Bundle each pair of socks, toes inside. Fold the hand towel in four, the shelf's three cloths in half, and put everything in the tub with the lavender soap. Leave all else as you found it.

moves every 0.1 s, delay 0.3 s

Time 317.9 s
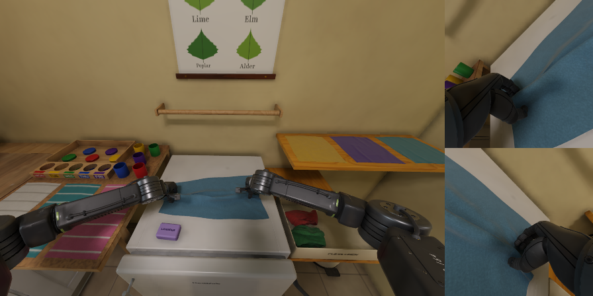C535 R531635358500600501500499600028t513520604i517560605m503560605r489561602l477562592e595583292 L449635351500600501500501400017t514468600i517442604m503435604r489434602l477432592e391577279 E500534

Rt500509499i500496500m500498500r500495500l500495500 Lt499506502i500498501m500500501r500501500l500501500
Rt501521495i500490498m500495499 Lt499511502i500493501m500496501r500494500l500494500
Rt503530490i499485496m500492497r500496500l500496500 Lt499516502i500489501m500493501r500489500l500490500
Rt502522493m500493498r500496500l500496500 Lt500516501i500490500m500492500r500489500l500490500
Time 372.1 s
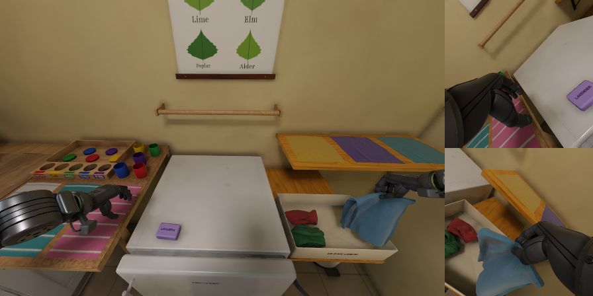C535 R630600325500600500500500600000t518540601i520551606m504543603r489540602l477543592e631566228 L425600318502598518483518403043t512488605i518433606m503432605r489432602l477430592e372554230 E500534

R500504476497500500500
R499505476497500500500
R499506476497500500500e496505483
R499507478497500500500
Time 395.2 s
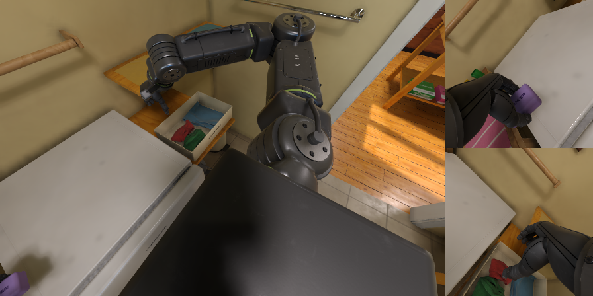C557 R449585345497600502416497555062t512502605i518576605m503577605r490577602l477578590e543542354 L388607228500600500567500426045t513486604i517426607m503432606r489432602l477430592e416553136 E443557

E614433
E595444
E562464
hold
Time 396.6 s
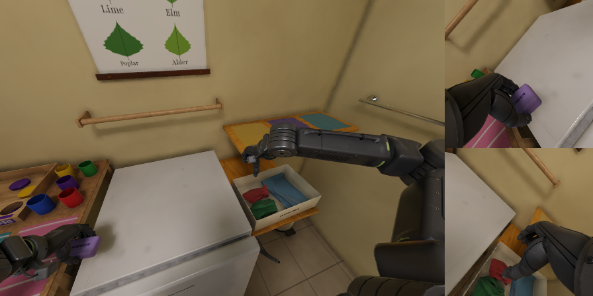C536 R527592350499600503465497594062t512502605i518576605m503577605r490577602l477578590e608549300 L407614292500600500509500400045t513486604i517426607m503432606r489432602l477430592e375560202 E480535

R500464499e499468501 L500464499e500469500
R500463499e499468501 L501463499e500468500
R501466499e499469500 L501466499e500470500
R501469499e499471500 L501469499e500471501
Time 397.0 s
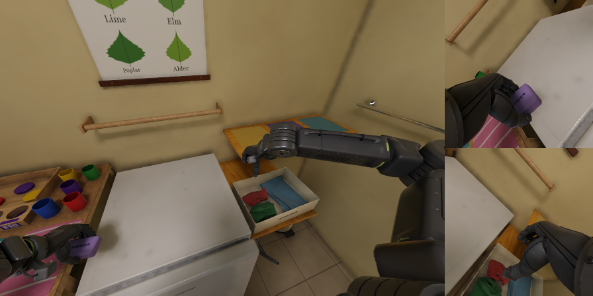C536 R527592350499600503466497594062t512502605i518576605m503577605r490577602l477578590e608551300 L407614292500600500509500400045t513486604i517426607m503432606r489432602l477430592e375562202 E480535

R501474499e499473501 L500473499e500474501
R500480499e499475501 L500479499e500475501
hold
hold
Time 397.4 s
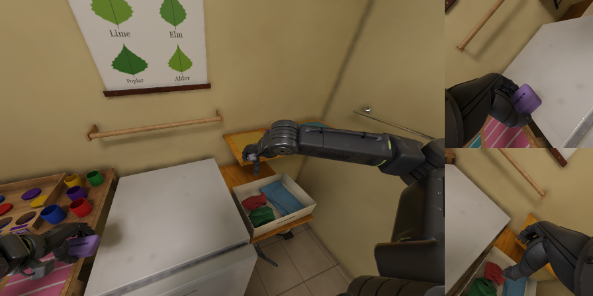C536 R527590350499600503465497594062t512502605i518576605m503577605r490577602l477578590e608550300 L407612292500600500509500400045t513486604i517426607m503432606r489432602l477430592e375561202 E480535

hold
hold
hold
hold
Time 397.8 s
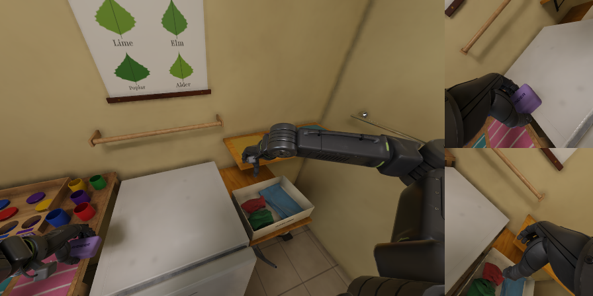C536 R527593350499600503465497594062t512502605i518576605m503577605r490577602l477578590e608549301 L407614292500600500509500400045t513486604i517426607m503432606r489432602l477430592e375560202 E480535

L501499499 B500497500
B499489500
R502499499 B499478500
B498467500
B497457499
B496449499
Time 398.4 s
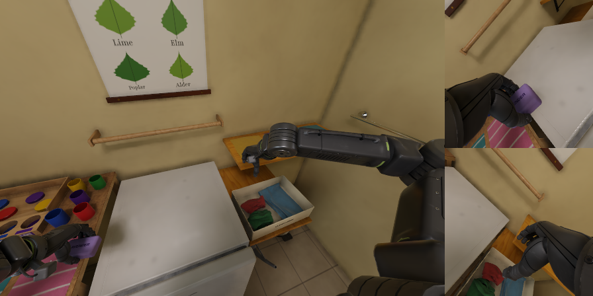C536 R527592350499600503466497594062t512502605i518576605m503577605r490577602l477578590e609549301 L408614292501600500509500400045t513486604i517426607m503432606r489432602l477430592e376560203 E480535

B496442499
B496437500
B496434500
B496434499
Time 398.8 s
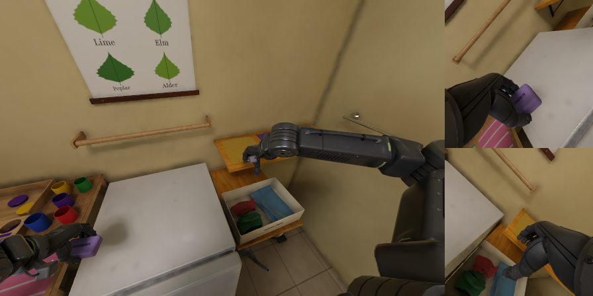C536 R528592350499600503466497594062t513502605i518576605m503577605r490577602l477578590e609549300 L408614292500600500509500400045t513486604i517426607m503432606r489432602l477430592e376560203 E480535

B496435499
B497438499
B497443500
B497450500
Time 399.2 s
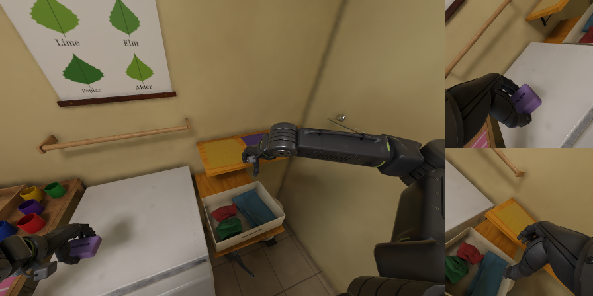C536 R527592350499600503466497594062t513502605i518576605m503577605r490577602l477578590e611549301 L407614292500600500509500400045t513486604i517426607m503432606r489432602l477430592e378560203 E480535

B497458500
B498468499
B498479499
B499489500
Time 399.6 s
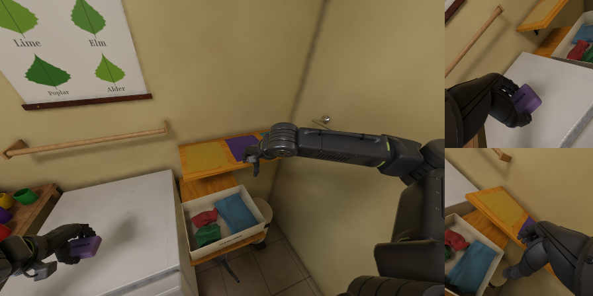C536 R527592350499600503466497594062t513502605i518576605m503577605r490577602l477578590e608549301 L407614292500600500509500400045t513486604i517426607m503432606r489432602l477430592e376560202 E480535

B503491504
B510483510
Lt498485498m501514496 B517469517
B523457523
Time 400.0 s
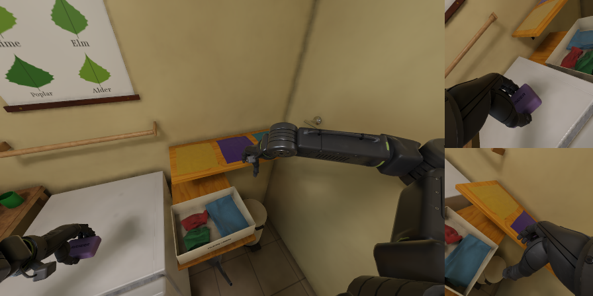C536 R526592350499600503465497594062t513502605i518576605m503577605r490577602l477578590e606549300 L406613292500600500509500400045t513486604i517426607m503432606r489432602l477430592e374560201 E480535

B527451526
B528450527
B525455524
B519465520
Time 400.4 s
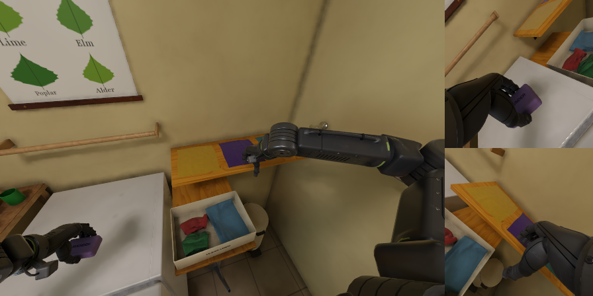C535 R528592351499600504465496594062t513502605i518576605m503577605r490577602l477578590e610549302 L408614293501600500509500400045t512487605i517426607m503432606r489432602l477430592e377561205 E480535

B511479512
hold
hold
hold
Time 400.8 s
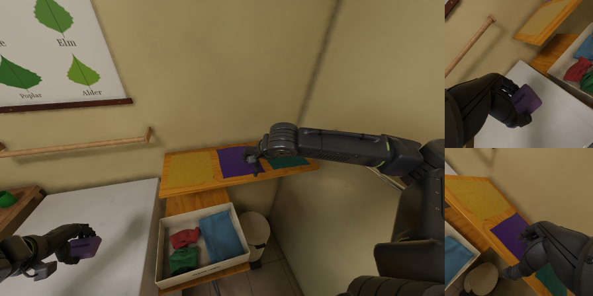C536 R527593349498600503466497594062t513502605i518576605m503577605r490577602l477578590e606549299 L407613292500600499509499400045t512487605i517426607m503432606r489432602l477430592e373560200 E480535

hold
Lt500484497
hold
hold
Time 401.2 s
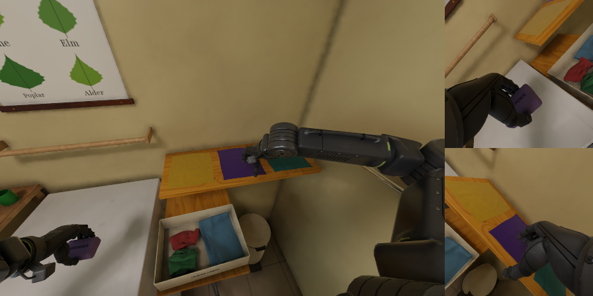C536 R527592350499600504465496594062t513502605i518576605m503577605r490577602l477578590e608549301 L407614292500600500509500400045t512487605i517426607m503432606r489432602l477430592e375560202 E480535

hold
hold
hold
hold
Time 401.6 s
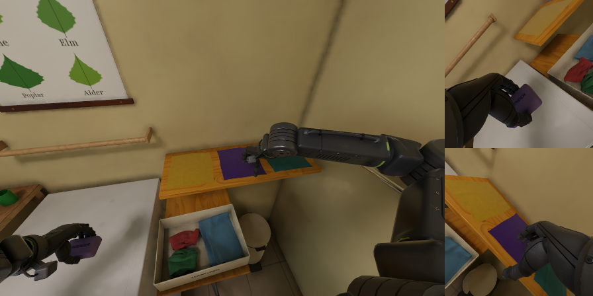C536 R527592350499600503465497594062t513502605i518576605m503577605r490577602l477578590e607549300 L407614292500600500509500400045t513487605i517426607m503432606r489432602l477430592e375560202 E480535

hold
R480502508500501500500i500501500r500501500
R459504517500503500500t500499500m500501500l500501500
R442506524500504500500i500501500
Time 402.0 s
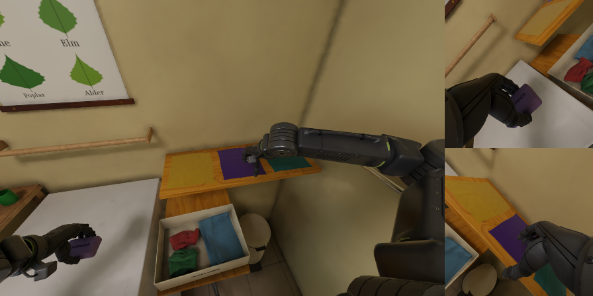C536 R527592350499600503465497594062t513502605i518576605m503577605r490577602l477578590e608549301 L407614292500600500509500400045t513487605i517426607m503432606r489432602l477430592e375560202 E480535

R438508526501504500500t500499500i500501500m500502500r500501500
R440509525501504500500t500499500i500501500e441493537
R444510523501504501500t500498500i500502500r500502500l500502499e441496531
R449510522501504501500t500499500m500501500
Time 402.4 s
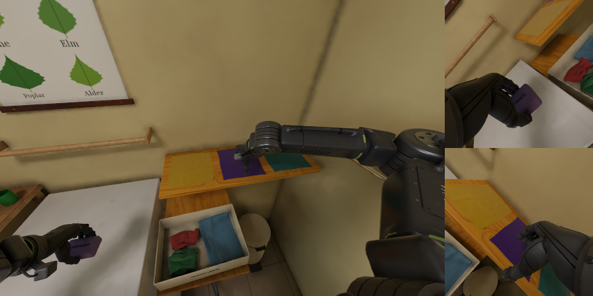C536 R517593355499600503468497595063t512501605i518577605m503577605r490578602l477578590e598547310 L407614292500600500509500400045t513487605i517426607m503432606r489432602l477430592e375560203 E480535

R452511522501504501500t500499500m500501500
R455511522501504501500
R458512521501504501500
R461513520501503501500
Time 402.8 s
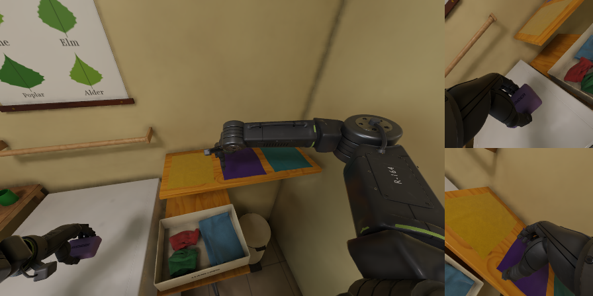C536 R498597363499600503472497596067t512500605i518579605m503579605r489579602l477578590e579545320 L407614292500600500509500400045t513487605i517426607m503432606r489432602l477430592e375560202 E480535

R464514518501503500500
R467515518e457509505
R470516517500502500500e459509503
R472517517500502501500
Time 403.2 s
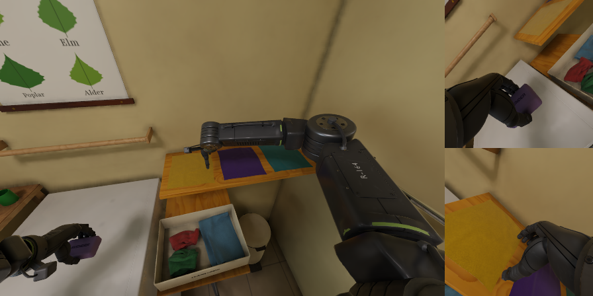C536 R482602371499600503477497597067t512499605i518579605m503579605r489580602l478578590e559548326 L407614292500600500509500400045t513487605i517426607m503432606r489432602l477430592e375560202 E480535

R474518516500502501500
R477519515501502501500
R481519513501502500500
R488513509501502500500
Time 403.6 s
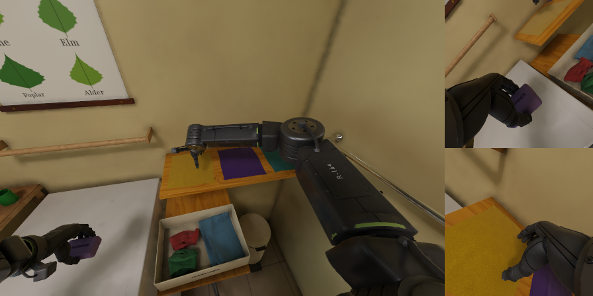C536 R472606376500600502478498598068t512499605i518579605m503579605r489580602l478578590e549550327 L407614292500600500509500400045t513487605i517426607m503432606r489432602l477430592e375560202 E480535

R495507504
hold
hold
hold
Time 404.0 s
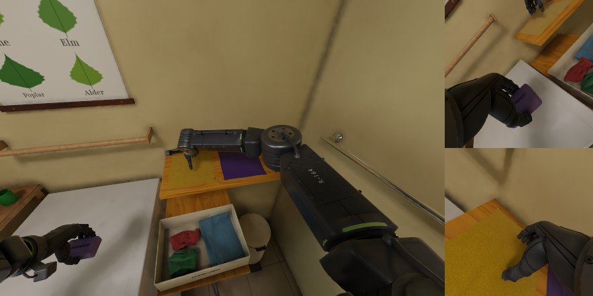C536 R465613381500600502481498598068t512499605i518579605m503579605r489580602l478578590e539555326 L408614292500600500509500400045t513487605i517426607m503432606r489432602l477430592e376560202 E480535

hold
hold
R502500500
hold
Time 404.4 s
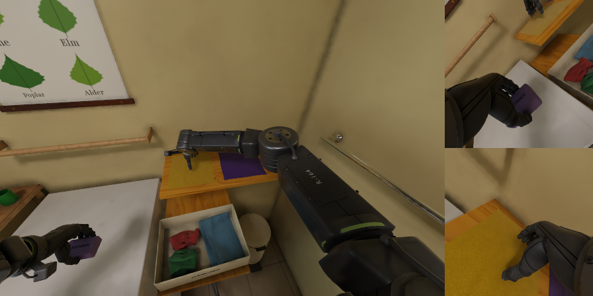C536 R464613381500600503481497598068t512499605i518579605m503579605r489580602l478578590e538556326 L407614292500600500509500400045t513487605i517426607m503432606r489432602l477430592e375560202 E480535

hold
hold
R502499499
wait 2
R502502499
R502506499
R502509499
R501510499
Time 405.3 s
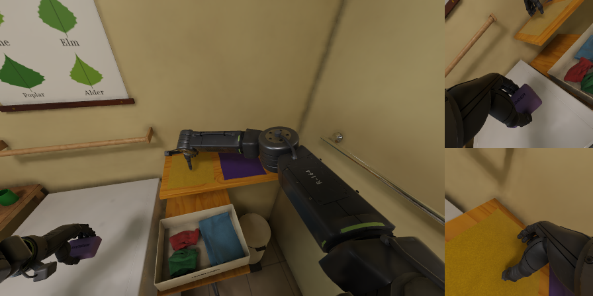C536 R465614381500600503481497598068t512499605i518579605m503579605r489580602l478578590e538556326 L408614292500600500509500400045t513487605i517426607m503432606r489432602l477430592e375560202 E480535

R501509499
R501509499
R502510499
R502510499
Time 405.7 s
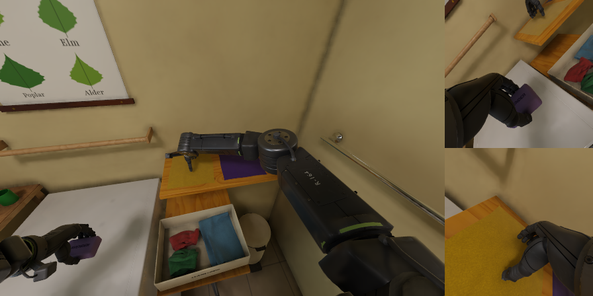C536 R465617381500600503481497598068t512499605i518579605m503579605r489580602l478578590e538557326 L407614292500600500509500400045t513487605i517426607m503432606r489432602l477430592e375560202 E480535

hold
hold
hold
hold
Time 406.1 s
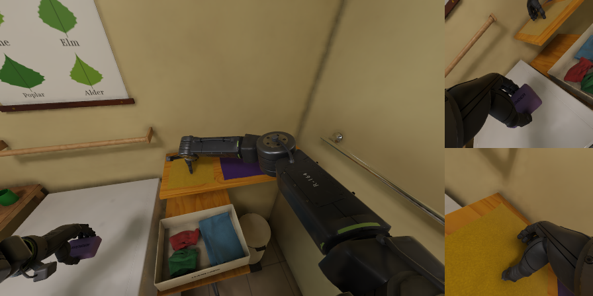C536 R465620381500600503481497598068t512499605i518579605m503579605r489580602l478578590e538559326 L408614292500600500509500400045t513487605i517426607m503432606r489432602l477430592e375560202 E480535

Rt500502500i500498500m500499500r500496500l499499501
Rt501512501i500493501m500497500r500494500l499497501
Rt500503500i500498500m500499500r500497500l499499500
Rt501515500i500493500m500496500r500496500l500498501
Rt501500500i500500499m500498500r500500499l500501500
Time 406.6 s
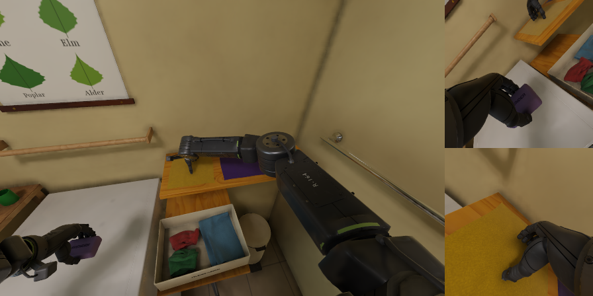C536 R465620382500600502481498598067t512499604i518578605m503579605r490578602l477578591e537560326 L407614292500600500509500400045t513487605i517426607m503432606r489432602l477430592e375560202 E480535

Rt501505500i500499500r500498500l500498501
Rt501513500i500495500m500495500r500495500l500494500
R502502500t500502500i500499500m500499500r500498500l500498500
Rt501512500i500493500m500497500r500495500l500496500
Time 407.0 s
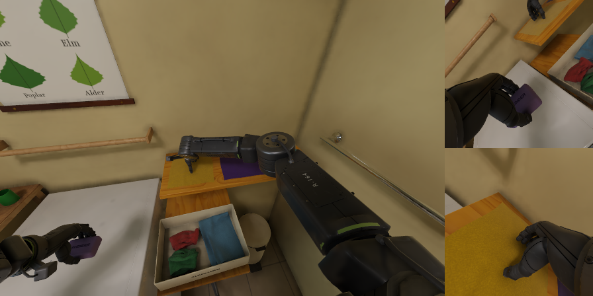C536 R465620382500600502481498598059t512503605i518574605m503576605r490574602l477576591e537560326 L407614292500600500509500400045t513487605i517426607m503432606r489432602l477430592e375560202 E480535

Rt501500500i500502500m500499500r500502500l500502500
Rt500501500i500499500m500499500r500498500l500498500
Rt501509500i500496500m500497500r500495500l500496500
Rt500502500i500498500m500498500r500498500l500499500
R503502500t500505500i500498500m500499500r500497500l500498500
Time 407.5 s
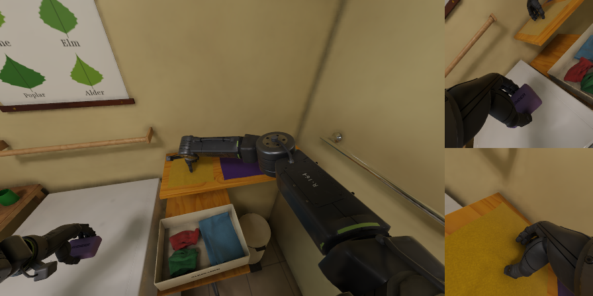C536 R465620382500600502481498598052t512507605i518570605m503572605r490571602l477572592e537560327 L407614292500600500509500400045t513487605i517426607m503432606r489432602l477430592e375560202 E480535

Rt501516498i500493499m500495499r500497500l500496500
Rt500501500i500499500m500499500r499500500l500499500
Rt501513499i500493499m500496500r500496500l500496500
R502502500500500500500t500497500i500504500m500500501r500503500l500503500
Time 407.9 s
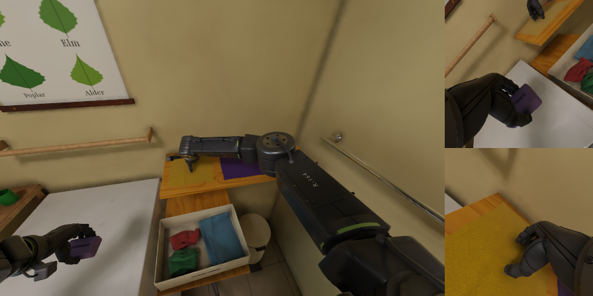C536 R465620382500600502481498598046t513509604i518566605m503570605r490566602l477568592e538560327 L407614292500600500509500400045t513487605i517426607m503432606r489432602l477430592e375560202 E480535

Rt500500501i500499500r500498500l500499500
Ri500503501m500498500r500501500l500501500
Rt499498501
Ri500501500
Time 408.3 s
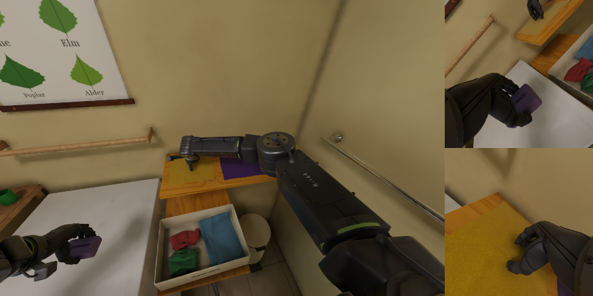C536 R465620382500600502481498598039t513515604i518564605m503567606r489566602l476568592e538560326 L407614292500600500509500400045t513487605i517426607m503432606r489432602l477430592e375560202 E480535

Rt499500500i500499500r500497500l500497500
Rt500508499i500495499m500498500r500494500l500494500
Rt501516497i500491499m500496499
Rt502525493i499487497m500493498r500496500
Rt503527491i499485497m500491498r500496500l500497500
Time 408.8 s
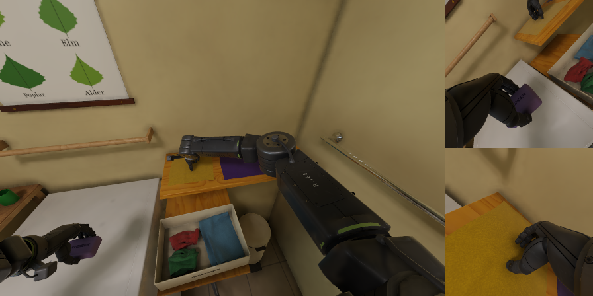C536 R465620382500600502481498598037t513515605i518564606m504565605r489564602l476565592e538560326 L407614292500600500509500400045t513487605i517426607m503432606r489432602l477430592e375560202 E480535

Rt499490502i500504501m500498501r500501500l500501500
Ri501510502
Rt498478506i501513503m500504503
Rt499490502i501510502
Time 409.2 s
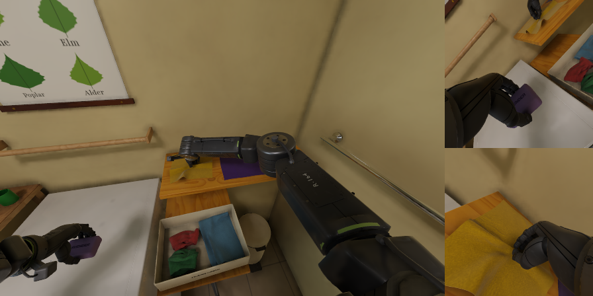C536 R465620382500600502481498598003t515538599i517550603m504557604r489558602l476560592e538560326 L407614292500600500509500400045t513487605i517426607m503432606r489432602l477430592e375560202 E480535

Rt500497501i500501500m500499500r500498500l501498500
R502502500t500506499i500495499m500498499r500493500l501494500
Rt501513497i499491498m500496498
Rt502520494i499488497m500495498
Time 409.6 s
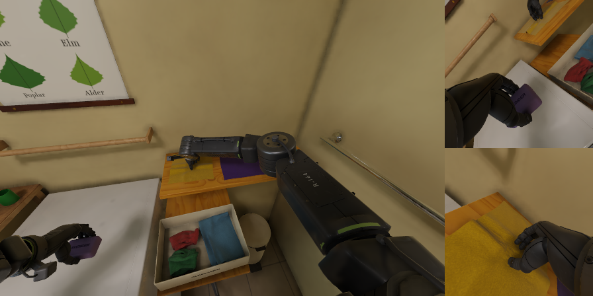C536 R465620382500600502481498598028t513521604i518563606m504559606r489560602l477562592e538560326 L407614292500600500509500400045t513487605i517426607m503432606r489432602l477430592e375560202 E480535

Rt502522492i499488497m500494498l500498500
R502500499t502518492i500489497m500494498r500499500l500498500
Ri500492498m500495499r500498500l500497500
Rt501508497i500492498m500495500r500497500l500496500 Lt498484497r501502500
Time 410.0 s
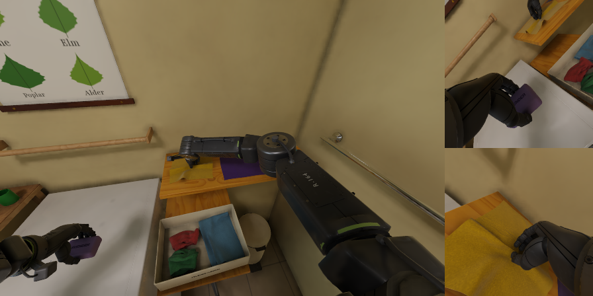C536 R465620382500600502481498598006t514535600i517553603m504555604r489554602l477556592e538560326 L407614292500600500509500400045t513487605i517426607m503432606r489432602l477430592e375560202 E480535

R502499499t501507497i500491497r500496500
Rt501508497i500491497m500497500r500496500l500497500
Rt502509496i499489496m500497499r500496500l500497500
Rl500497500
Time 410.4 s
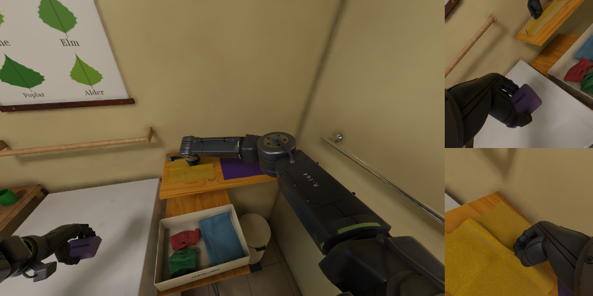C536 R465620382500600502481498598000t514544597i517549603m504548603r489552602l477553592e538560326 L407614292500600500509500400045t513487605i517426607m503432606r490432602l477430592e375560202 E480535

Rt502510495i499489496m500497499r500498500
Ri500488496l500498500
Rt499486507i501500502m500502503r500501500l500501500
R502500499t499486506i501499501
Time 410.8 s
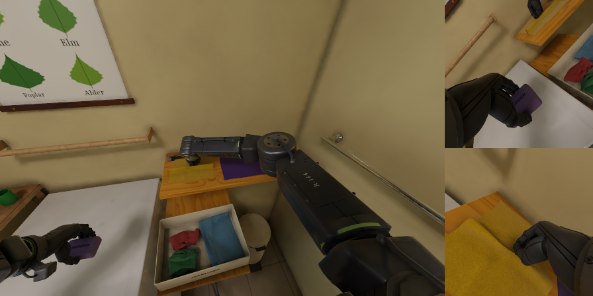C536 R466620382500600502481498598000t514545598i517549604m503546603r489547602l477549592e538560326 L407614292500600500509500400045t512487605i517426607m503432606r490432602l477430592e375560202 E480535

R502500499t500495503i500499500m500502501r500499500l500499500
Rt502513495i500493497m500496498r500496500l500496500
Rt503525488i499488495m500493497
Rt503523488i499488495
R502500499
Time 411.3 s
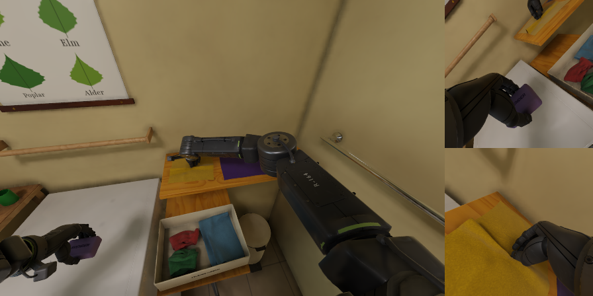C536 R466620382500600502481498598000t513536603i518548605m503548605r489547602l477549592e538560326 L407614292500600500509500400045t512487605i517426607m503432606r490432602l477430592e375560202 E480535

Rt500492504i500501501m500501502r500497500l500497500
Rt501495504i500497501m500498502r500495500l500494500
Rm500497501r500495500
Rt500502501i500495500m500495500
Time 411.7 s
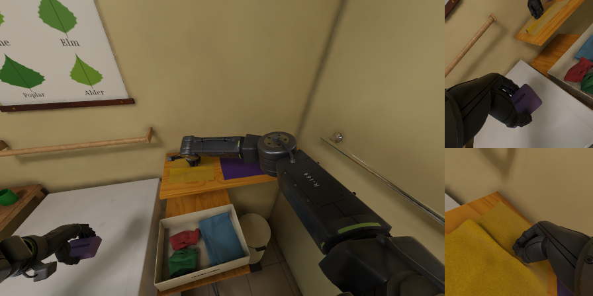C536 R466620382500600502481498598000t512544601i517548605m503545604r489544602l477545592e538560326 L407614292500600500509500400045t512487605i517426607m503432606r490432602l477430592e375560202 E480535

Ri500493499m500494500 Lt499484497
R501499500t500492499i500501499m500505499r500509500l499510500
R501494500t501491499i500502499m501508500r500509500l500509500
R501490500501500500500t501494498i500500499m501506499r500506500l500505500
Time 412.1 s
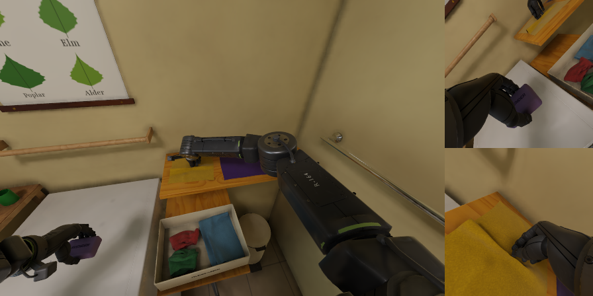C536 R466620382500600502481498598000t512538605i518546606m503543606r489539602l477540592e538559326 L407614292500600500509500400045t512487605i517426607m503432606r490432602l477430592e375560202 E480535

R501487500t500494499i500503500m501504500r500505500l501505499
R502489499502500501500t500495500i500505500m500504500r500506500l500505499
R502491499t500496501e500494501
R502494499502500501500t500495501i500507500m500506500r500506500l500507500
